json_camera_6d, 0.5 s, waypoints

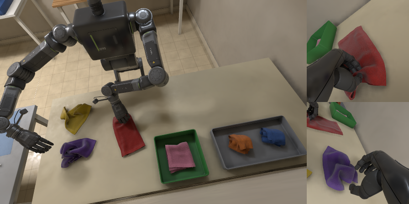R -583 230 841, 33 56 76, 84 19 -50, 39, tips 15 20 124, 21 74 125, 4 74 125, -12 75 121, -28 77 109. L -203 114 989, 12 54 83, -41 -74 54, 3, tips 16 -43 120, 21 -61 125, 4 -62 124, -12 -59 122, -27 -61 109. Base. Camera 910, -10 -49 -87
{"right": {"position": [-0.583, 0.230, 0.841], "rotation": [0.426, -0.807, 0.410, 0.843, 0.189, -0.504], "gripper": 0.039, "thumb": [0.015, 0.020, 0.124], "index": [0.021, 0.074, 0.125], "middle": [0.004, 0.074, 0.125], "ring": [-0.012, 0.075, 0.121], "little": [-0.028, 0.077, 0.109]}, "left": {"position": [-0.203, 0.114, 0.989], "rotation": [-0.902, 0.412, -0.130, -0.414, -0.736, 0.535], "gripper": 0.003, "thumb": [0.016, -0.043, 0.120], "index": [0.021, -0.061, 0.125], "middle": [0.004, -0.062, 0.124], "ring": [-0.012, -0.059, 0.122], "little": [-0.027, -0.061, 0.109]}, "base": [0.000, 0.000, 0.000]}

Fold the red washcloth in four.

{"right": {"position": [-0.583, 0.230, 0.841], "rotation": [0.426, -0.807, 0.409, 0.843, 0.189, -0.503], "gripper": 0.039, "thumb": [0.015, 0.020, 0.124], "index": [0.021, 0.074, 0.125], "middle": [0.004, 0.075, 0.125], "ring": [-0.012, 0.075, 0.121], "little": [-0.027, 0.077, 0.109]}, "left": {"position": [-0.199, 0.119, 0.988], "rotation": [-0.901, 0.414, -0.130, -0.416, -0.737, 0.533], "gripper": 0.000, "thumb": [0.019, -0.063, 0.112], "index": [0.020, -0.043, 0.119], "middle": [0.004, -0.053, 0.122], "ring": [-0.012, -0.056, 0.122], "little": [-0.027, -0.057, 0.109]}, "base": [0.000, 0.000, 0.000]}
